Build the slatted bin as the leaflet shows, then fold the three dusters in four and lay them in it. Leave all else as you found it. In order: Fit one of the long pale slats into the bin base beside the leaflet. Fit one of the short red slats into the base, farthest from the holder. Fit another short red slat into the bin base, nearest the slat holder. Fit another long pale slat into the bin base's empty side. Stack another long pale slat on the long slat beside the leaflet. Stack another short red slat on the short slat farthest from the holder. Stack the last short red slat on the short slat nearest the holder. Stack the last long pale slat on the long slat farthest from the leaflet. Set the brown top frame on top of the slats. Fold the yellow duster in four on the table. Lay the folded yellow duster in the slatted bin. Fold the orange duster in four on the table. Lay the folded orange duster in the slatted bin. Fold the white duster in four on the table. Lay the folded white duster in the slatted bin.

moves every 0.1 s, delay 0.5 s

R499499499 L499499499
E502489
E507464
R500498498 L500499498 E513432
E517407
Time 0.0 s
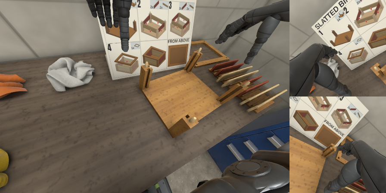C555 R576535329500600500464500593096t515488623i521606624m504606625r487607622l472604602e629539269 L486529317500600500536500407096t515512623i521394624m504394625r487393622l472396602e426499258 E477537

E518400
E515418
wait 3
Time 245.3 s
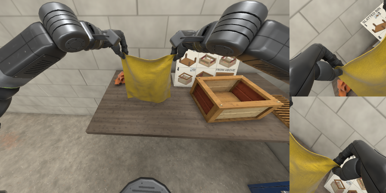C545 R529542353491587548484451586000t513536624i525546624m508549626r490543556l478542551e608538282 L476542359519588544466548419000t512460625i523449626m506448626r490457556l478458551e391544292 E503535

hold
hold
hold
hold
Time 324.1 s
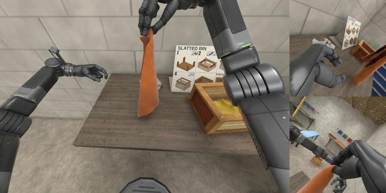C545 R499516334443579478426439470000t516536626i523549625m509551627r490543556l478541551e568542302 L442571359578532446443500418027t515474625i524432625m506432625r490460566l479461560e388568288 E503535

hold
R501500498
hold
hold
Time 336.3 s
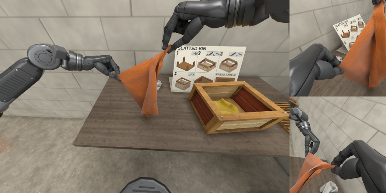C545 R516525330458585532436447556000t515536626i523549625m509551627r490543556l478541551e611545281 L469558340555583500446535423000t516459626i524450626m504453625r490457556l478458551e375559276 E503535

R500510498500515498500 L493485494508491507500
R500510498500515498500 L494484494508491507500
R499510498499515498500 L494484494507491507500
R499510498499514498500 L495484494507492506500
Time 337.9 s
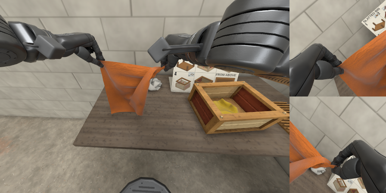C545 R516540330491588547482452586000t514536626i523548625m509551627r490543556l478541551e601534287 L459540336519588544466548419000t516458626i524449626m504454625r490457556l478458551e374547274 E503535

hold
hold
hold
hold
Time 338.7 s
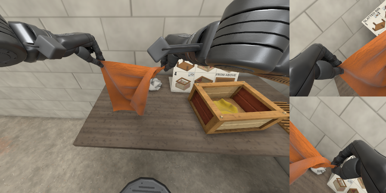C545 R516540330491588547482452586000t514536626i523548625m509551627r490543556l478541551e601534287 L459540336519588544466548419000t516458626i524449626m504454625r490457556l478458551e374547274 E503535

hold
hold
hold
hold
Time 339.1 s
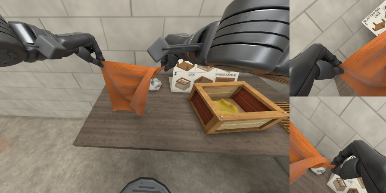C545 R516540330491588547482452586000t514536626i523548625m509551627r490543556l478541551e601534287 L459540336519588544466548419000t516458626i524449626m504454625r490457556l478458551e374547274 E503535

hold
hold
hold
R501501500499500502500 L501496500500501502500
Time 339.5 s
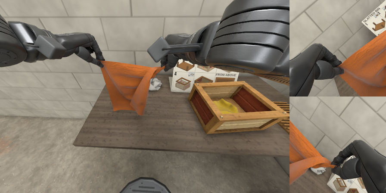C545 R516540330491588547482452586000t514536626i523548625m509551627r490543556l478541551e601534287 L459540336519588544466548419000t516458626i524449626m504454625r490457556l478458551e374547274 E503535

R502504502497499505500 L502494501501503504500
R503508504496498508500 L503491503501505507500
R503511506494498509500 L504490504501507508500
R502513507493497511500 L504487506501509510500
R502514509493497513500 L505486506501510511500e509489510
R501515509493496513500 L506485506501510512500e512486512
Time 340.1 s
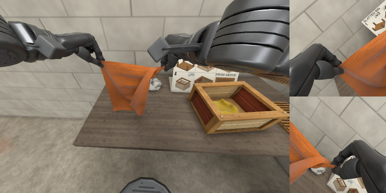C545 R516540330490588546482453586000t514536626i523548625m509551627r490543556l478541551e601534287 L459540336519588544465548419000t516458626i524449626m504454625r490457556l478458551e374546275 E503535

R501515508492496513500 L507485506501509511500e511487511
R499514508492497513500 L507485506502509511500
R498514509492497514500 L508486505502510511500
R497515509492497513500 L508487505501510512500
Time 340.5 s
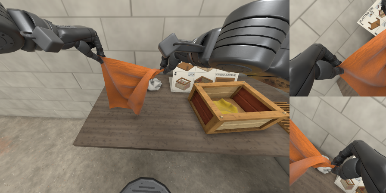C545 R516544332478589539485457589000t514536626i523548625m509551627r490543556l478541551e604541286 L459536338514589543453544424000t516458626i524449626m504454625r490457556l478458551e377544278 E503535

R498514509493496513500 L509488506501509511500
R497514509493496513500 L510488506501509511500
R496514509492497513500 L511488505502510511500
R495513509492497513500 L511488504502510511500
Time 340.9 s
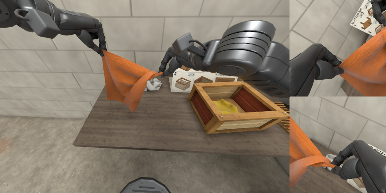C545 R515551336459587527488465593000t514536626i523548625m509551627r490543556l478541551e609552283 L462530341504590544435536433000t516458626i524449626m504454625r490457556l478458551e383538283 E503535

R494512509493497513500 L511488504501510511500
R493513509493496513500e500516498 L511489505501509512500
R492512509492496514500 L512490505501509512500
R492512510492497514500 L513491505502510511500
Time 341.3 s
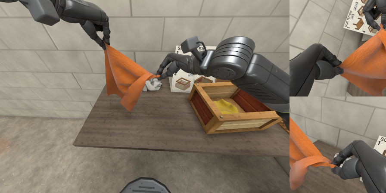C545 R513557340442580515488473596000t514536626i523548625m509551627r490543556l478541551e610560282 L465526344496589545422525442000t516458626i524449626m504454625r490457556l478458551e389533288 E503535

R492511509492497513500 L514491505502510511500
R491511509493497513500 L514492504501510511500
R490510509492496513500 L514492504501509511500
R490510509492496513500 L514492505501509511500
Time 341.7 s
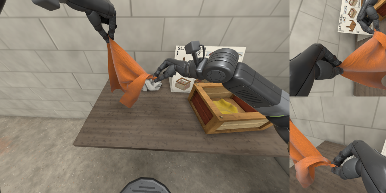C545 R510562343428570504488481597000t514536626i523548625m509551627r490543556l478541551e610567281 L469522346488587547412513454000t515458626i524449626m504454625r490457556l478458551e397528292 E503535

R489508509493497513500 L514494505502509511500
R490508508493497512500 L514495504501509511500
R490506507494497511500 L512496503501509510500
R492504506495498509500 L510496502501507507500
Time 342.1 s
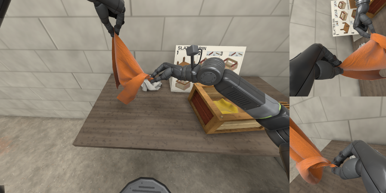C545 R506566347417555494486490599000t514536626i523548625m509551627r490543556l478541551e607574281 L474519348482584551406500467000t515458626i524450626m504454625r490457556l478458551e405523295 E503535

R494503504496499506500 L507497501501505505500
R497501502498499503500
R497503499
L499500501500500500500
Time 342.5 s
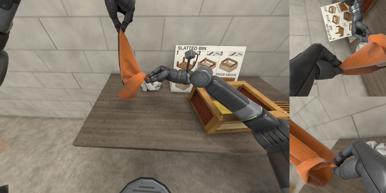C545 R502569350409539485482497598000t514536626i523548625m509551627r490543556l478541551e603580283 L480517351476580555403486478000t515457625i524450626m504453625r490457556l478458551e413519297 E503535

hold
hold
hold
hold
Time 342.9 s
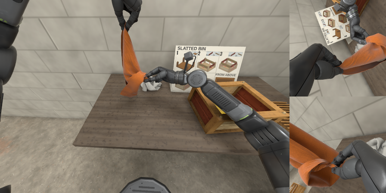C545 R500569353407531482481499598000t514536626i523548625m509551627r490543556l478541551e601583284 L482516352474578557403480484000t515457625i524450626m504453625r490457556l478458551e416518299 E503535

L499498501
hold
hold
hold
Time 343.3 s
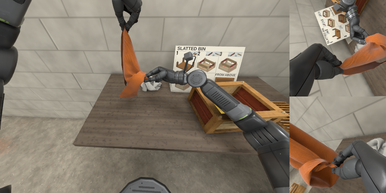C545 R500569353407531482481499598000t514536626i523548625m509551627r490543556l478541551e601583284 L482516352474578557403480484000t515457625i524450626m504453625r490457556l478458551e416519299 E503535

hold
hold
hold
hold
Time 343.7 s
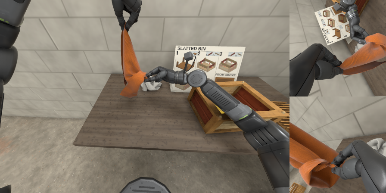C545 R500569353407532482481499598000t514536626i523548625m509551627r490543556l478541551e601583284 L482516353474578557403480484000t515457625i524450626m504453625r490457556l478458551e416519299 E503535

Re504493500
Re509481501
Re513470501
Re512467501
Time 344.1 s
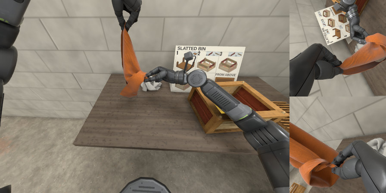C545 R500569353407532482481499598000t514536626i523548625m509551627r490543556l478541551e601583284 L482516352474578557403480484000t515457625i524450626m504453625r490457556l478458551e416519299 E503535

Re510468501
Re507470501
Re504473502
Re503473502
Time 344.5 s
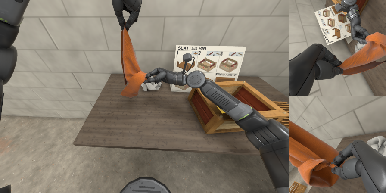C545 R499570352407531481480500598000t514536626i523548625m509551627r490543556l478541551e604576284 L482516352474578557403480484000t515457625i524450626m504453625r490457556l478458551e416518298 E503535

Re501475502
Re501477501
hold
hold
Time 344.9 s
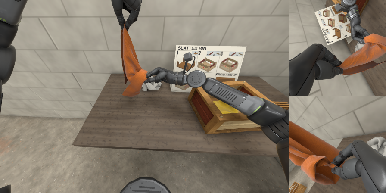C545 R499570352407531481480500598000t514536626i523548625m509551627r490543556l478541551e607564284 L482516352474578557403480484000t515457625i524450626m504453625r490457556l478458551e416518298 E503535

hold
hold
hold
hold
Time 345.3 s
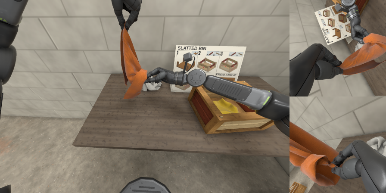C545 R500570352407531482481500598000t514536626i523548625m509551627r490543556l478541551e608556284 L482516352474578557403480484000t515457625i524450626m504453625r490457556l478458551e416518298 E503535

hold
Rt503521492i499494497m497490494r500500501l500500501
Rt501506497i501507501m498503497r500499504
Rt501492499i501518501m499515499r500498508l501498504
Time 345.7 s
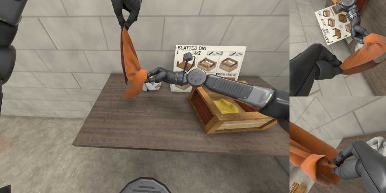C545 R500570352407531481480500598000t514536626i523548625m509551627r490543556l478541551e607555284 L482515352474578557403480484000t515457625i524450626m504453625r490457556l478458551e416518298 E503535

Rt501487499i500520501m499516499r500499505l501498507
Rt500486500i499516500m498515500
Rt500493500i499507500m499507500r500500502
Rm499502500l500500502
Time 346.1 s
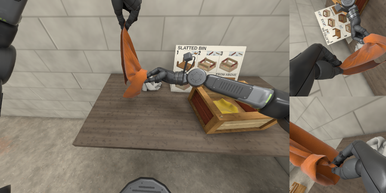C545 R500570352407531481480500598000t514536625i524548625m509552627r490543556l478541551e607555284 L482516352474578557403480484000t515457625i524450626m504453625r490457556l478458551e416518298 E503535

Rr500500502
Rr500500502
hold
R504497499r500499501
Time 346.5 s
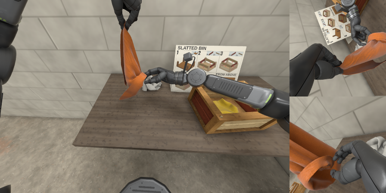C545 R500570352407531481480500598029t515525624i524569626m507569625r490541562l479539558e607555284 L482516352474578557403480484000t515457625i524450626m504453625r490457556l478458551e416518298 E503535

R510495499500500499500e504497496
R519491500e509496492
R526488500501500498500e512496489
R531487500501500497500e514499486
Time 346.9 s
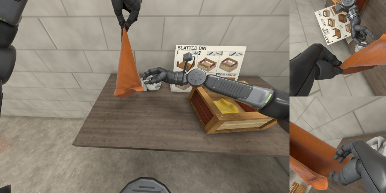C545 R500570352407531481480500598031t515524624i523570626m506569625r490541565l478539560e607555284 L482516352474578557403480484000t515457625i524450626m504453625r490457556l478458551e416518298 E503535

R532486500501500497500e513499486
R527488500500500498500
R520491500500500498500
R511494500
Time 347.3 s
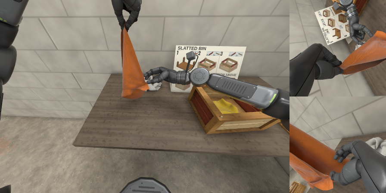C545 R505568352407532481481500598031t515524624i523570626m506569625r490540566l478539560e611554281 L482516352474578557403480484000t515457625i524450626m504453625r490457556l478458551e416518298 E503535

R505496499
hold
hold
hold
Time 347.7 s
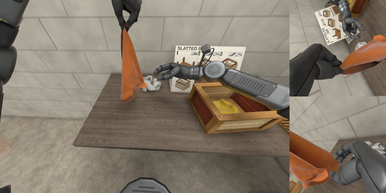C545 R516564352408536482481500598031t515524624i523570626m506569625r490540566l478539560e615554277 L482516352474578557403480484000t515457625i524450626m504453625r490457556l478458551e415518298 E503535

hold
hold
hold
hold
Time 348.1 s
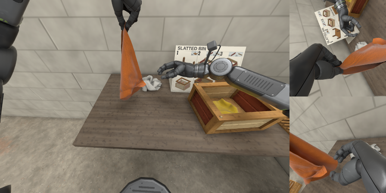C545 R519563352409536482481500598031t515524624i523570626m506569625r490540566l478539560e616554276 L482516352474578557403480484000t515457625i524450626m504453625r490457556l478458551e415518298 E503535

hold
R499499499
hold
hold
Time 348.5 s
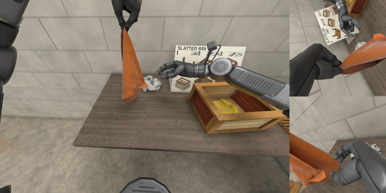C545 R519563352409536482481500598031t515524624i523570626m506569625r490540566l478539560e616554276 L482516352474578557403480484000t515457625i524450626m504453625r490457556l478458551e415518298 E503535

hold
hold
R498499499
R497499499
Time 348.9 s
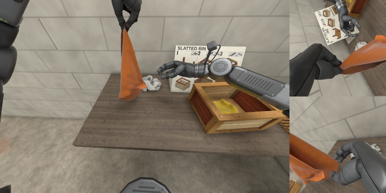C545 R519563352409536482481500598031t515524624i523570626m506569625r490540566l478539560e616554276 L482516352474578557403480484000t515457625i524450626m504453625r490457556l478458551e415518298 E503535

hold
R499498499
hold
hold
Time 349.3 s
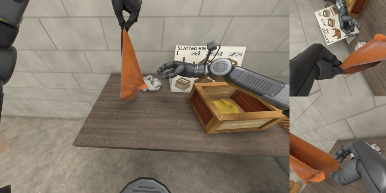C545 R519563352409536482481500598031t515524624i523570626m506569625r490540566l478539560e616554276 L482516352474578557403480484000t515457625i524450626m504453625r490457556l478458551e415518298 E503535

hold
hold
hold
hold
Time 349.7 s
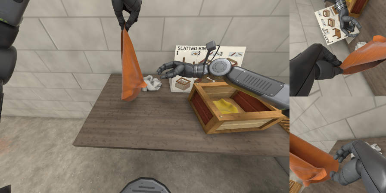C545 R518563352409536482481500598031t515524624i523570626m506569625r490540566l478539560e616554276 L482516352474578557403480484000t515457625i524450626m504453625r490457556l478458551e415518298 E503535

hold
R499499499
hold
hold
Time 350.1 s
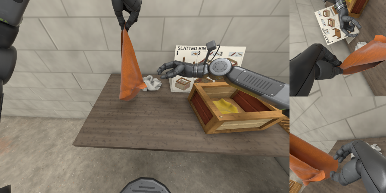C545 R518563352409536482481500598031t515524624i523570626m506569625r490540566l478539560e616554276 L482516352474578557403480484000t515457625i524450626m504453625r490457556l478458551e415518298 E503535

hold
hold
hold
hold
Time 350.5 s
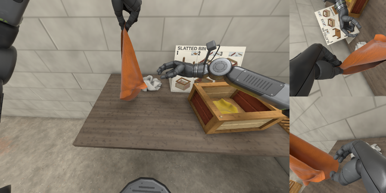C545 R518563352409536482481500598031t515524624i523570626m506569625r490540566l478539560e616554276 L482516352474578557403480484000t515457625i524450626m504453625r490457556l478458551e415518298 E503535

hold
hold
hold
hold
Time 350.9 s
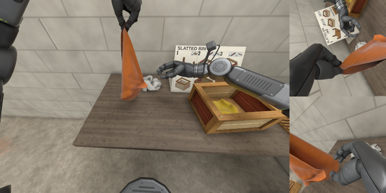C545 R518563353409536482481500598031t515524624i523570626m506569625r490540566l478539560e616554276 L482516352474578557403480484000t515457625i524450626m504453625r490457556l478458551e415518298 E503535

hold
R499499499m500501500
R497500499497498500500t500498500i500501500m500502500
R494501500493497500500
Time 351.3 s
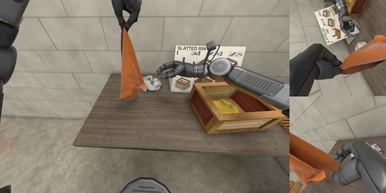C545 R518563353409536482481500598031t515524624i523570626m506569625r490540566l478539560e616554276 L482516352474578557403480484000t515457625i524450626m504453625r490457556l478458551e415518298 E503535

R490503500489495500500
R487505501486494499500
R485506501484493499500
R485506501483493499500
R485506500483493499500
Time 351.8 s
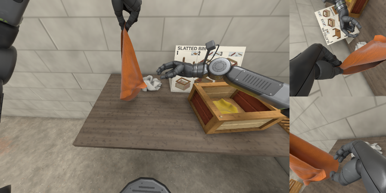C545 R517563353409535478479504598033t515523624i523570626m506571625r490540566l478539560e614554277 L482516352474578557403480484000t515457625i524450626m504453625r490457556l478458551e415518298 E503535

R485506500483493499500
R485506500484493499500
R486507500485493499500e475510518
R488506500487494499500e478512515
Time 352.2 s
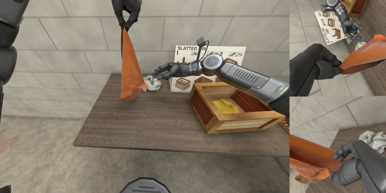C545 R512565353412530464470524592034t515522624i523571626m506571625r490540566l478539560e608553284 L482516352474578557403480484000t515457625i524450626m504453625r490457556l478458551e416518298 E503535

R491504500490496499500e483510511 Le499498499
R495501499494498500500
R498499498498499500500
hold
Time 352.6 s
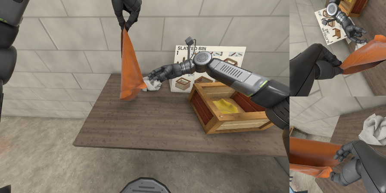C545 R507568353416521449462545581034t515522624i523571626m506571625r490540566l478539560e599555291 L482516352474578557403480484000t515457625i524450626m504453625r490457556l478458551e416518298 E503535

hold
hold
hold
hold
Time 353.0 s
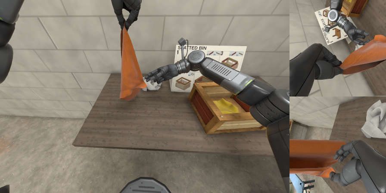C545 R504569352418516444459553575034t515522624i523571626m506571625r490540566l478539560e595557293 L482515352474578557403480484000t515457625i524450626m504453625r490457556l478458551e415517297 E503535

hold
hold
hold
R498499498
R496500496
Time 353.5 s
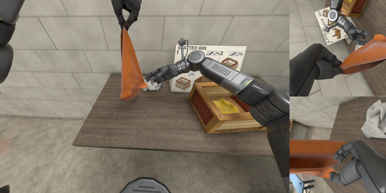C545 R504569352419516444459552575034t515522624i523571626m506571625r490540566l478539560e595557293 L482516352474578557403480484000t515457625i524450626m504453625r490457556l478458551e415517297 E503535

R492501494
R490501493
R488501491
R489501491
R489501491
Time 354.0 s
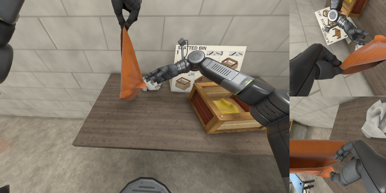C545 R504569352419516444459552575034t515522624i523571626m506571625r490540566l478539560e595557293 L482516352474578557403480484000t515457625i524450626m504453625r490457556l478458551e415517297 E503535

R489501492
R490501493
R493501495
hold
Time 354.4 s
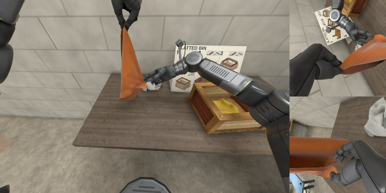C545 R500570349419516444459552575034t515522624i523571626m506571625r490540566l478539560e595557293 L482516352474578557403480484000t515457625i524450626m504453625r490457556l478458551e415517297 E503535

R499499498
hold
hold
hold
